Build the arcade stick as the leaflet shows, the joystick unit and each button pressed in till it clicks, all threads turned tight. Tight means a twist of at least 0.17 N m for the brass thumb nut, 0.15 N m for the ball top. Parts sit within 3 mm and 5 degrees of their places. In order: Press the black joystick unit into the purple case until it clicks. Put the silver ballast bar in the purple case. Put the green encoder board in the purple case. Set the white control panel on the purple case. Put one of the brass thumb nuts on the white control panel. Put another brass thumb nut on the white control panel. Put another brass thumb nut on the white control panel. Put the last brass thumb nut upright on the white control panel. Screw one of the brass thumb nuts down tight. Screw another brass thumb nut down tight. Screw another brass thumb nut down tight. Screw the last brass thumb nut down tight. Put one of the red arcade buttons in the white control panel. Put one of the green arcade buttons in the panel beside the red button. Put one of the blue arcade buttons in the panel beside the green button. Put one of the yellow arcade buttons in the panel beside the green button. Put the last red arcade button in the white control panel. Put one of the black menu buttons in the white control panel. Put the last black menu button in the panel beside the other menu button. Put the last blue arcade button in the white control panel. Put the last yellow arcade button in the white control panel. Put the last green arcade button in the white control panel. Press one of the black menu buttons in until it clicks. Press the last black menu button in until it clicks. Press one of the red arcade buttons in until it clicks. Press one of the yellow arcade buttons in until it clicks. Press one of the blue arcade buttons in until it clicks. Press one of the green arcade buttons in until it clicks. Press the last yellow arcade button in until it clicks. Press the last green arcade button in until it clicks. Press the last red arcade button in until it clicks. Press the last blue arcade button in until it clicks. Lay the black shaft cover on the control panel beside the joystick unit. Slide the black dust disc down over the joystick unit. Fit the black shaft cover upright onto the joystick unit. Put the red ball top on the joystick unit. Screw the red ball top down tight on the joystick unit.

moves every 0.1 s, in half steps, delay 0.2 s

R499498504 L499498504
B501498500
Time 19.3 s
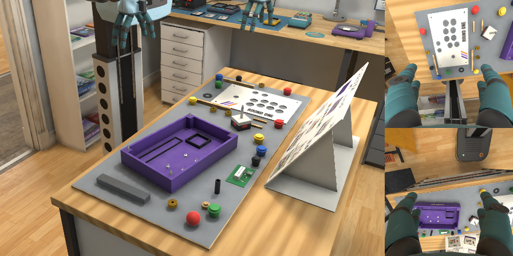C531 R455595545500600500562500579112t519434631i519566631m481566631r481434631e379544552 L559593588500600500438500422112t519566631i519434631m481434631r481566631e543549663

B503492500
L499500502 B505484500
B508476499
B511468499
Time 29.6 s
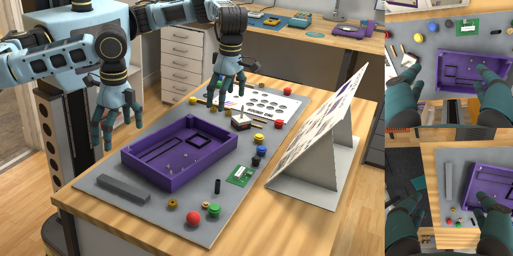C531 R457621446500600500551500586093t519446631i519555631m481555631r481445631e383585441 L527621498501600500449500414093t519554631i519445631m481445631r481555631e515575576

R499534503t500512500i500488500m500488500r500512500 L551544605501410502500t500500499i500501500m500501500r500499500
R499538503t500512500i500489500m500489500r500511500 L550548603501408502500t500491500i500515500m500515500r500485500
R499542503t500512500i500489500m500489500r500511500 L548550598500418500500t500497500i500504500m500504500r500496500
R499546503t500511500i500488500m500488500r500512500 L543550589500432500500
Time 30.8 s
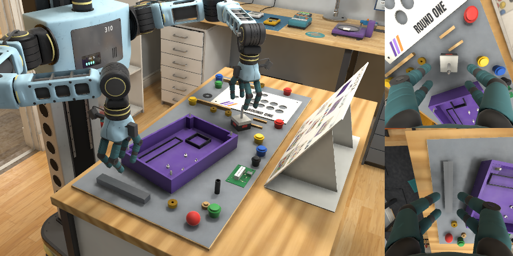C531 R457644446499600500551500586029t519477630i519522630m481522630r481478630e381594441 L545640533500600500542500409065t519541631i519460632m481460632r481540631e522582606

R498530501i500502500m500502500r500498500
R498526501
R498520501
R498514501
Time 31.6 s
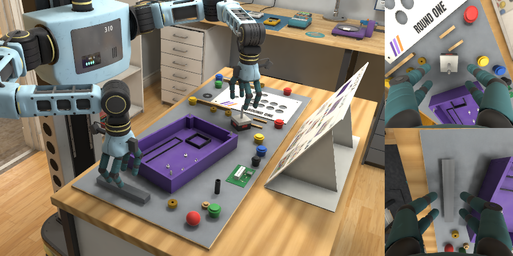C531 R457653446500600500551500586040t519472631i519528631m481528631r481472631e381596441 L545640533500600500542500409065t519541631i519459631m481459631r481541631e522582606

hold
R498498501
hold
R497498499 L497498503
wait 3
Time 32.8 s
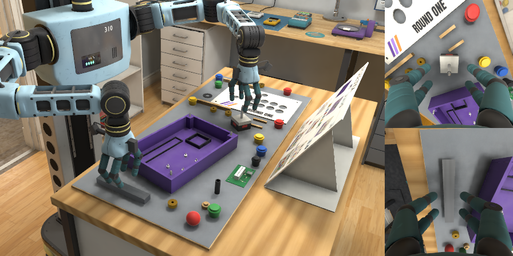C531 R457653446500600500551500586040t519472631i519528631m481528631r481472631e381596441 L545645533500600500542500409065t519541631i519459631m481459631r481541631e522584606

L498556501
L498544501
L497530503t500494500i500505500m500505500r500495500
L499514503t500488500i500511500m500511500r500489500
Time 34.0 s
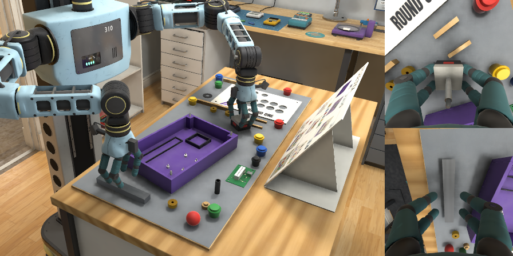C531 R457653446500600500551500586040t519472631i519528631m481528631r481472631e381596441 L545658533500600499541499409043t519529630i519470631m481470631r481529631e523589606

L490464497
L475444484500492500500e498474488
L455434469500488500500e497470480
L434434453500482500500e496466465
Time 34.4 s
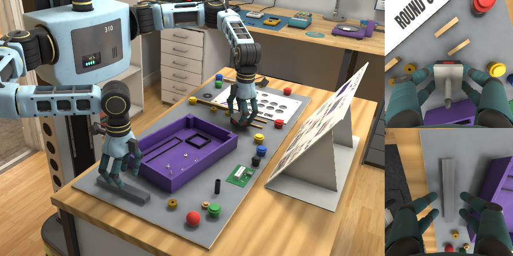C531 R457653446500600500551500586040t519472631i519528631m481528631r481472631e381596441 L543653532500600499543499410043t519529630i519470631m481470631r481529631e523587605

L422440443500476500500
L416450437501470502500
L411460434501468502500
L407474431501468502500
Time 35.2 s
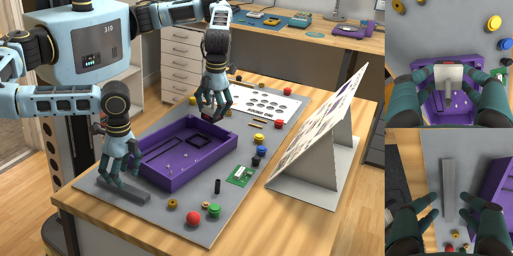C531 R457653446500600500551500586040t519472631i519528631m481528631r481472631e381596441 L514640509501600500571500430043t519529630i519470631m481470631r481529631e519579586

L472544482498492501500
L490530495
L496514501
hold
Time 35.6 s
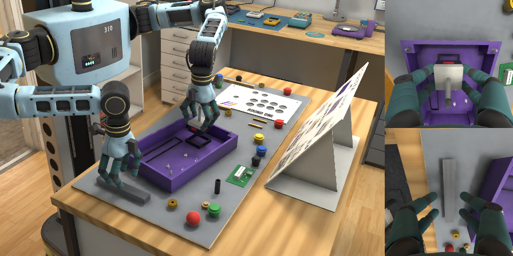C531 R457653446500600500551500586040t519472631i519528631m481528631r481472631e381596441 L508648504500600500576500435043t519529630i519470631m481470631r481529631e518581580

hold
hold
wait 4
R497526503 L501516502501502502500
R497548503 L503530501501504504500e499512492
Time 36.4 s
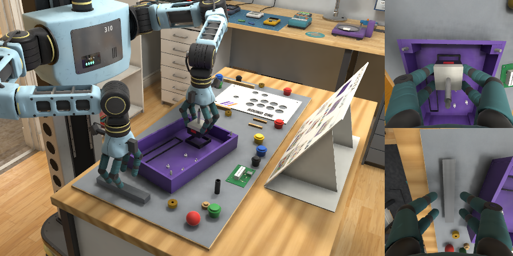C531 R457653446500600500551500586040t519472631i519528631m481528631r481472631e381596441 L508648504500600499576499435043t519529630i519470631m481470631r481529631e518582580

R497550503 L503532501
R499534503t500506500i500494500m500494500r500506500 L501524502
R499516503t500512500i500488500m500488500r500512500e506496500 L499518503
Rt500513500i500488500m500488500r500512500e506494500 L497516503
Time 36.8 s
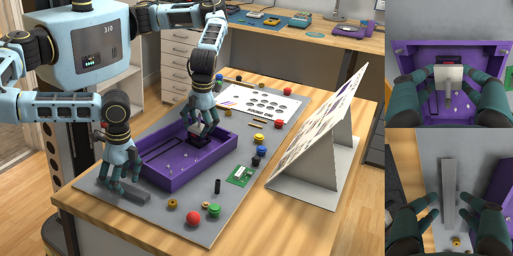C531 R457660446500600500551500586040t519472631i519528631m481528631r481472631e381599441 L508653504499600500574501433043t519529630i519470631m481470631r481529631e519584579

R499500503t500504499i500495499m500495499r500505499 L499518503
R499500503t500512495i500480492m500480492r500519492 L499520503
Rt500524487i500464479m500464479r500535480 L499518503
Rt500531481i500455468m500455468r500544468 L499520503
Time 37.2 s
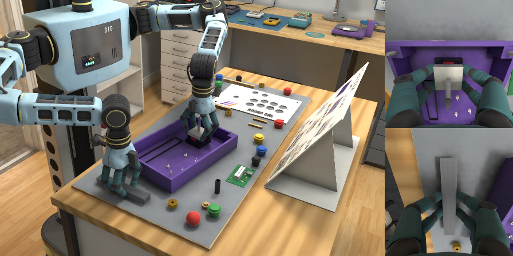C531 R457662446500600500551500586022t519481631i519520631m481520631r481481631e381598441 L508656504499600500574501433043t519528630i519469631m481470631r481529630e519585579

Rt500530482r500543469
Rt500529483 L501520502
hold
L501516502
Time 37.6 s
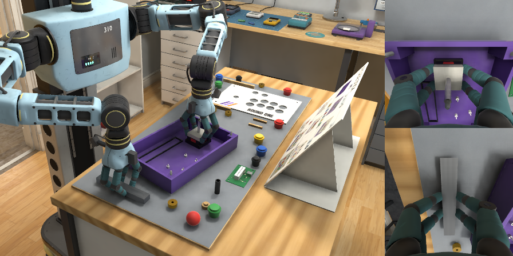C531 R457662446500600500551500586018t519484629i519518630m481518630r481484630e381598441 L508657504499600500574501433043t519528629i519469631m481470631r481529630e519585579

L501510502
L501502502
L501498502
L501494502
L501492502
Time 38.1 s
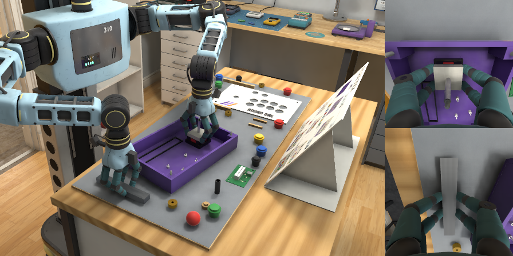C531 R457662446500600500551500586018t519484629i519518630m481518630r481484630e381598441 L508657504499600500574501433043t519528630i519469631m481470631r481529630e519585579

hold
hold
L501496502t500476492i500539484m500538484r500463484
L501498502t500492498i500514497m500514497r500487497
L501500502t500501500i500499500m500499500r500501500
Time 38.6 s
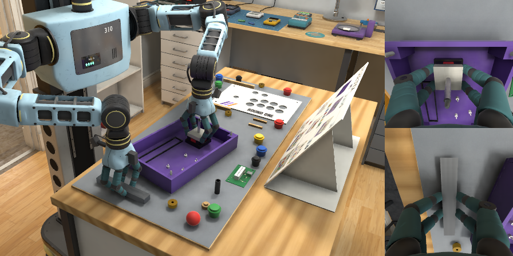C531 R457662446500600500551500586018t519484629i519518630m481518630r481484630e381598441 L508657504499600500574501433044t519529630i519468631m481469631r481529630e519585579

Lt500503500i500497500m500497500r500503500
L499500503t500505500i500496500m500496500r500505500
Lt500510501i500492500m500492500r500510500
Lt500510501i500492500m500492500
Lt500506501i500495500m500495500
Li500499500
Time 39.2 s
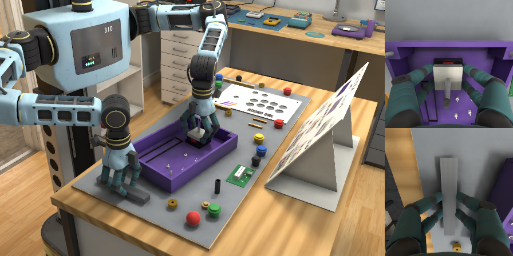C531 R457662446500600500551500586018t519484629i519518630m481518630r481484630e381598441 L508657504499600500574501433057t519536630i519463631m481463631r481536631e519585579

R499486503 L499488504
R499468504501498502500 L501470504r500500501
R504438511501490502500 L509446514
R510412522503480503500 L519426529
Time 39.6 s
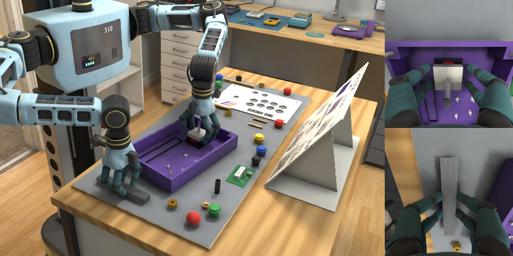C531 R457661446500600500551500586018t519484629i519518630m481518630r481484630e381598441 L508656504499600500574501433064t519540631i519460631m481460631r481540630e519584579

R521396541506464506500 L531414544
R533396562510446509500t500528485i500456468m500457468 L538412552
R542414581514430510500 L537422550
R548438591518420508500 L532438542
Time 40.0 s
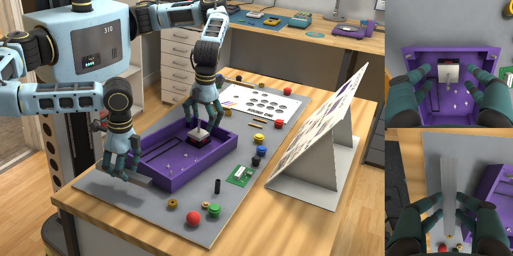C531 R459647450497600503537498593018t519484629i519518630m481518630r481484630e386593441 L512643509499600500574501433064t519540631i519460631m481460631r481540631e520579587

R549462595520416508500 L521458529
R548480593524414506500 L511478517
R547496596525416504500
R548514598529416502500
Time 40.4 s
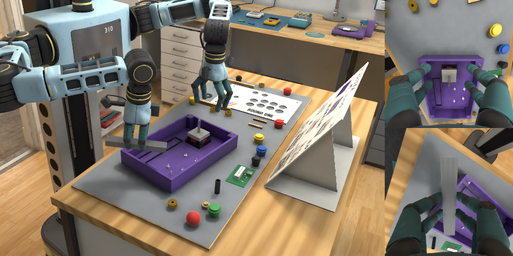C531 R468637466488599510489489599018t519484630i519518630m481518630r481484630e402591444 L518632516499600500574501433064t519540631i519460631m481460631r481540631e520576593

R546534594526422501500 L498498501
R544552588525434499500
R533562569520450497500
R520562544514468497500
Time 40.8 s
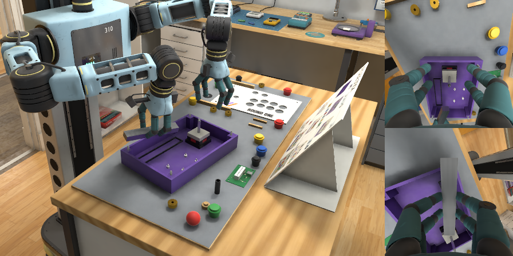C531 R476641483478596518443473578018t519484630i519518630m481518630r481484630e417595451 L518632516499600500574501433064t519540631i519460631m481460631r481540631e520576593

R507548521508484497500
hold
R498506501
hold
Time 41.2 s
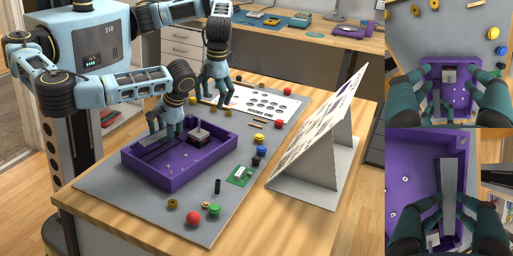C531 R480651491475594522429467562018t519484630i519518630m481518630r481484630e421601455 L518632516499600500574501433064t519540631i519460631m481460631r481540631e520576593

hold
hold
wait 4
R496516499499500498500
R496534499501498497500
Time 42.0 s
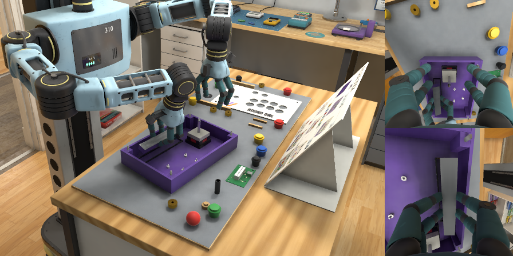C531 R480652491475595522429467562018t519484630i519518630m481518630r481484630e421601454 L518632516499600500574501433064t519540631i519460631m481460631r481540631e520576593

R495536498
R497524499
R498512501
R498508501499500498500
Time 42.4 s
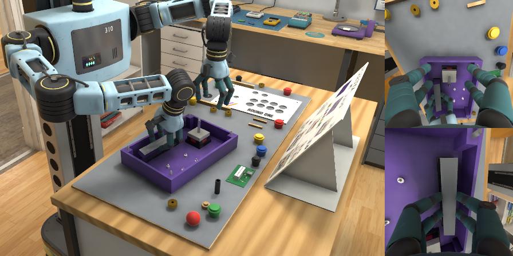C531 R480657491476595522428468562018t519484630i519518630m481518630r481484630e420603454 L518632516499600500574501433064t519540631i519460631m481460631r481540631e520576593

R498504501496500495500
R496504501493500492500t500521490i500464478m500464478r500534480
R495500504492500490500t500508497i500486495m500486495r500513495
R495500504493500492500t500499500i500501500m500501500r500499500
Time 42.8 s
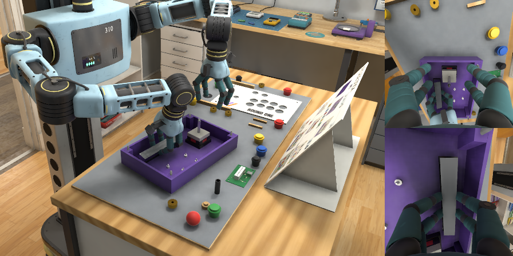C531 R480660491478595521428470562018t519484630i519518630m481518630r481484630e420604454 L518632516499600500574501433064t519540631i519460631m481460631r481540631e520576593

R496500501496500495500t500497500i500503500m500503500r500497500
Rt500496500i500504500m500504500r500496500
R498500501
Rr500497500
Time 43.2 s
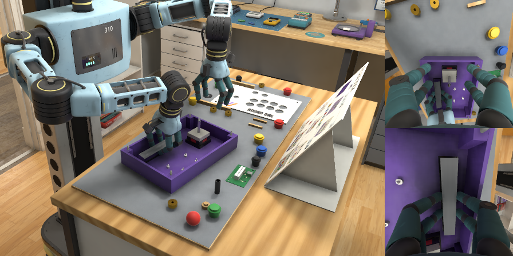C531 R480660491482597517426476563024t519481630i519521631m481521631r481481630e418603453 L518632516499600500574501433064t519540631i519460631m481460631r481540631e520576593

hold
R498496501 L497500499t500499500i500501500m500501500
R496482501 L503502486499506496500r500499500
R494462500t500499500i500501500m500501500r500499500 L512508468495516493500e495498470
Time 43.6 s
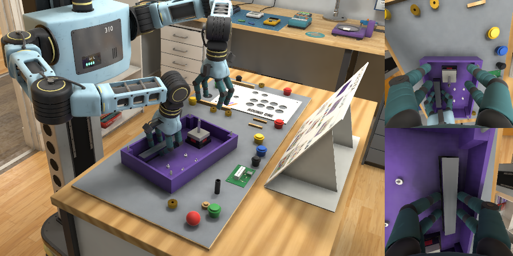C531 R480660491482597517426475563028t519479630i519523631m481523631r481478630e418603453 L518632516499600500574501433064t519540631i519460631m481460631r481540631e520576593

R481440500t500498501r500498501 L522516443493534486500m500501500
R464426500t500497501i500502500m500502500 L529522422492550477500
R440420498r500498501 L535526407490568467500
R423418498500500500500 L538528399490580459500
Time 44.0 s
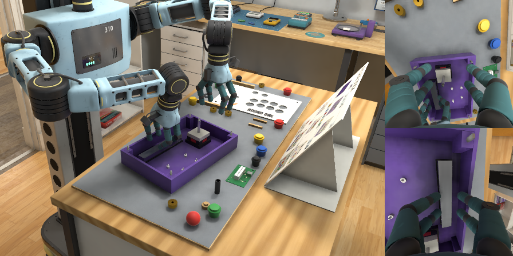C531 R477651491482597517426476563030t519477630i519524631m481524631r481477631e416600451 L522635507505600497561494421062t519539631i519461631m481460631r481539631e519577586

R415424499r500499500 L538530399494588453500
R417432500t500499500 L538530399499590449500
R432446499 L539534401504588446500
R449460499e466478489 L538536399506582445500
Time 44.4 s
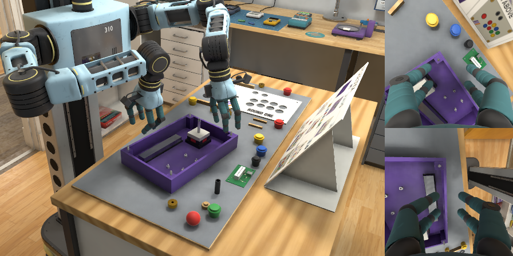C531 R463637490484597517426477563033t519476631i519525631m481525631r481475631e406594446 L529640489526596486511483402062t519539631i519461631m481461631r481539631e515580573

R470476500 L539538403509572448500
L536538411509560454500
L528538430507542466500
L519534453505528477500
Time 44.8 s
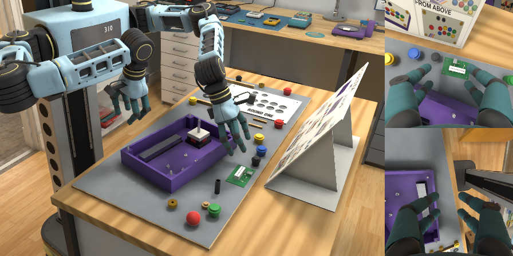C531 R457632490483597517426476563034t519475631i519525631m481525631r481475631e400591444 L537647471545586475462493408062t519539631i519461631m481461631r481539631e508585560

L511522477502514487500
L504508492
hold
hold
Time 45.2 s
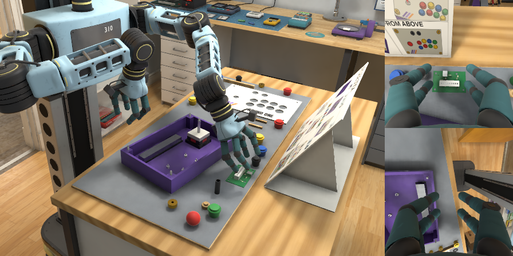C531 R457632490482597517426476563034t519475631i519525631m481525631r481475631e401591444 L540652464550582472451500413062t519539631i519461631m481461631r481539631e504589554

hold
hold
hold
R499500504 L499498504
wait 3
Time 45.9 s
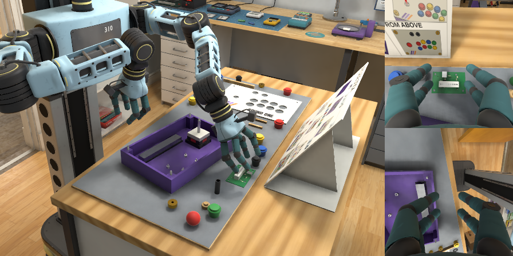C531 R457632490482597517426476563034t519475631i519525631m481525631r481475631e401591444 L540651464550582472451500413062t519539631i519461631m481461631r481539631e505589554

L499524503499502498500
L497548503
L497550503
L498534505
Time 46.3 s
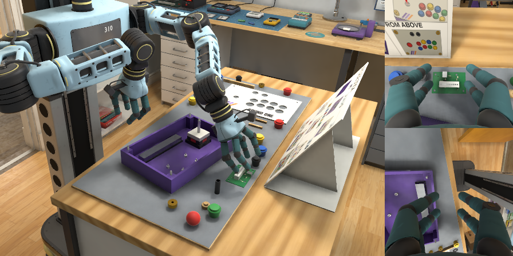C531 R457632490482597517426476563034t519475631i519525631m481525631r481475631e401591444 L540654464550581471450500413062t519539631i519461631m481461631r481539631e504591554

L499514504
hold
L499500503
Lt500495500i500506500m500506500r500494500
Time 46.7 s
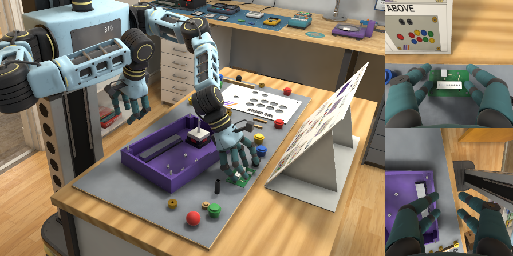C531 R457632490482597517426476563034t519475631i519525631m481525631r481475631e401591444 L540660464551581471450500413062t519539631i519461631m481461631r481539631e504593554

L499500503i500510500m500510500r500490500
Lt500495500i500506500m500505500r500494500
Lt500495501i500505500m500505500r500495500
Lt500495501i500504500m500504500r500495500
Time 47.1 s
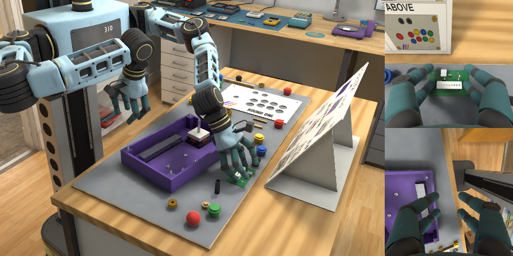C531 R457632490482597517426476563034t519475631i519525631m481525631r481475631e401591444 L539660464551581471450500413051t519535631i519467631m481467631r481534631e504594554

Lt500497500i500505499m500505499r500494499
Lt500487496i500522494m500522494r500477494
Lt500477492i500536486m500537486r500462486
Lt500501500i500497501m500501500r500497500
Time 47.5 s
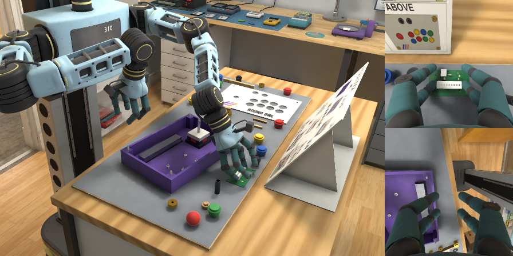C531 R457632490482597517426476563034t519475631i519525631m481525631r481475631e401591444 L539660464551581471450500413039t519528631i519474630m481470631r481532631e504594554

hold
Lr500497500
Lm500502500
Lr500495500
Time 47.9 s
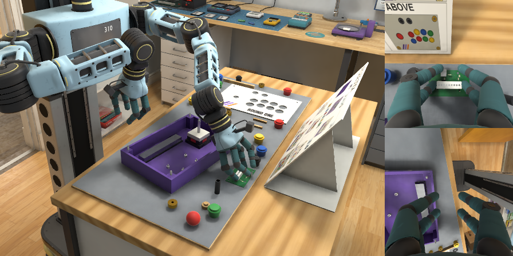C531 R456632490482597517426476563034t519475631i519525631m481525631r481475631e401591444 L539660464551581471450500413036t519528631i519475631m481469631r481532631e504594554

Lm500503501
R498498501 L499498503m500504501r500494500
R487498488 L499480503500502500500m500504500r500493499
R475498471 L493458505
R454500449 L473432508498504501500m500505499r500493499
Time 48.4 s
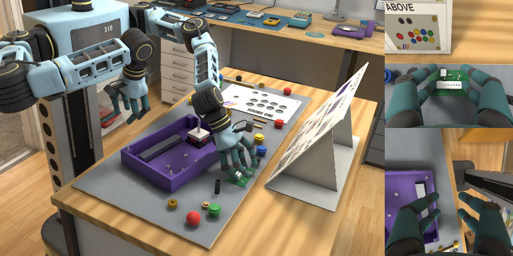C531 R456632490482597517426476563034t519475631i519525631m481525631r481475631e400591444 L539660464551581471450500413042t519529631i519471631m481469632r481532632e504593554

R439498431 L445420513500506500500m500506499r500493499
R430498419 L416424520500512500500m500507499e509434526
R430498419 L394438523501514502500r500493499e504438524
R441500432 L380460528501516502500m500508498r500492498e502454518
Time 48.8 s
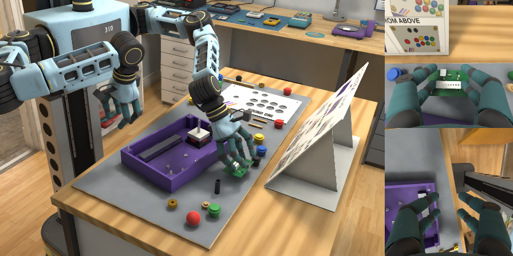C531 R448632480483597517426476563034t519475631i519525631m481525631r481475631e386593441 L534648465550581469447500415042t519529631i519471631m481468632r481531632e507584558

R456500450 L377480529503516501500e497468510
R475498471 L379502529502516499500m500509498e494480500
L388520525501514502500e490492491
L414534520501510502500m500510498r500491498e491504486
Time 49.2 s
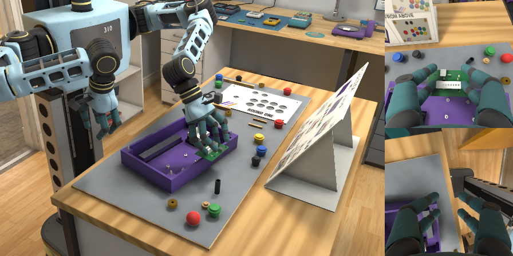C531 R438632468483597518426476563034t519475631i519525631m481525631r481475631e374593441 L512642470546581464439500421042t519529631i519471631m481468631r481530631e507576561

L443540514501506502500e493514486
L471530508m500510498e494510489
Lm500511498
Lr500490499
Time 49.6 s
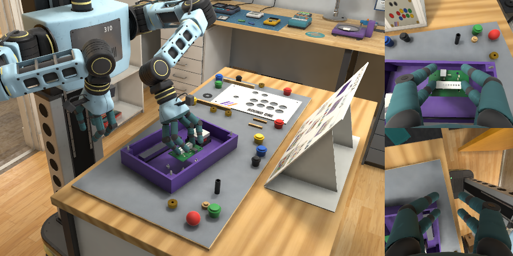C531 R438632467482597517426476563034t519475631i519525631m481525631r481475631e374593441 L498648472544581461434500424042t519529631i519471631m481469631r481531631e505577559

Lm500511498
Lm500512498
Lr500489498
hold
Lm500512498r500488498
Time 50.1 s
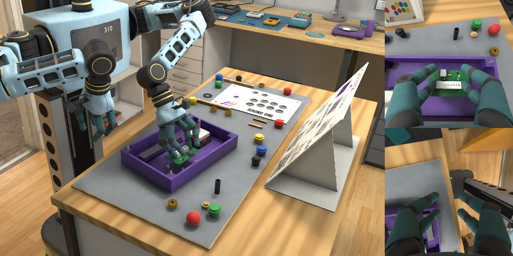C531 R438632467482597517426476563034t519475631i519525631m481525631r481475631e374593441 L497649473544581461434500425042t519529631i519471631m481470631r481531631e505577558

hold
Lm500513497r500487497
hold
hold
Lr500486497
Lm500514497
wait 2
L499518503499500498500r500485497
L498536501499500496500m500515497
L500536500r500485496
L499526503r500484496
L501514502
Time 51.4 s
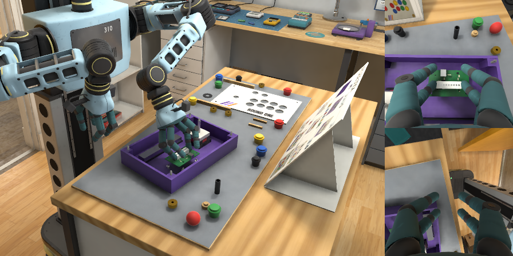C531 R438632467482597517426476563034t519475631i519525631m481525631r481475631e374593441 L497653472545581461434500425042t519529631i519471631m481470631r481531631e505579557

L499510504
L499508504m500516496r500484496
L499508503t500506501i500493500m500510498r500490498
L501506502t500509500i500491500m500506498r500494498
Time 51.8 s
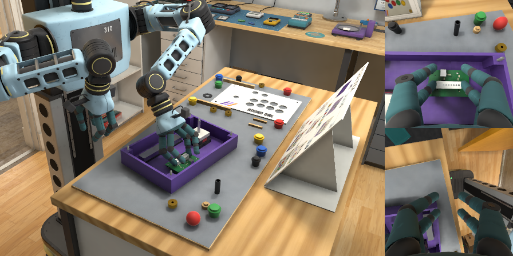C531 R438632467482597517426476563034t519475631i519525631m481525631r481475631e374593441 L497656472545580461434500425042t519529631i519471631m481469631r481530631e505581556

L501504502t500508500m500505498r500495498
Lm500504499r500497499
Lm500502499r500498499
Lm500501500r500499500
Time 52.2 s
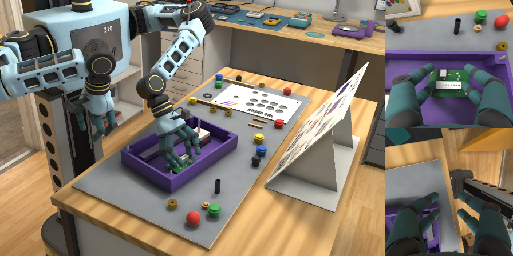C531 R438632467482597517426476563034t519475631i519525631m481525631r481475631e374593441 L497656472545580461434500425058t519537631i519464631m481469630r481531630e505581556

Lm500499500r500501500
Lm500499500r500501500
Lm500498500r500503500
Lm500497501r500503501
Lm500496501r500504501
Lm500495501r500505501
Lm500494501r500506501
Lm500493501r500507501
Lm500493501r500507501
Lm500494500r500507500
L501500502m500494500r500506500
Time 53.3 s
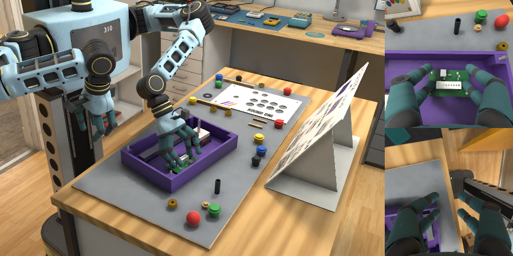C531 R438632467482597517426476563034t519475631i519525631m481525631r481475631e374593441 L497656472545580461434500425059t519538631i519462631m481464631r481536631e505581556

L501490502
L501480504
L499472504m500499500r500499500
L499474504m500503500r500497500
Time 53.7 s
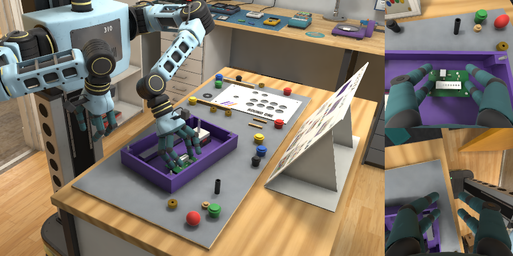C531 R438632467482597517426476563034t519475631i519525631m481525631r481475631e374593441 L497656472545580461434500425059t519538631i519462631m481459631r481541631e505580557

L499482503
hold
hold
Lr500499500
